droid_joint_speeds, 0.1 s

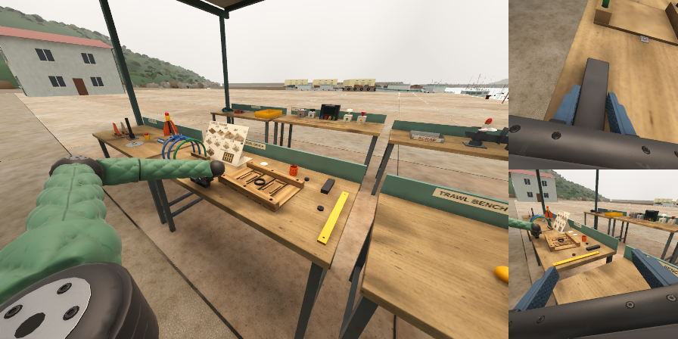R joints -7 63 37 125 -54 53 -50, 581 -455 354, 57 82 -7, 80 -53 26, 110. L joints 92 83 -108 98 -144 92 112, 648 856 28, 0 81 -59, 100 -1 0, 40. Torso joints 533. Base. Head 37 26. Camera 130 56 543, 72 54 -45, 60 -80 0

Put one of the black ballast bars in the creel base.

[0.00, -0.01, 0.01, 0.00, 0.00, 0.01, 0.00, 0.00, 0.09, 0.05, 0.10, 0.06, 0.01, 0.11, -0.15, 0.99, 0.001, 0.000, 0.000, 0.00, 0.00, 0.00]
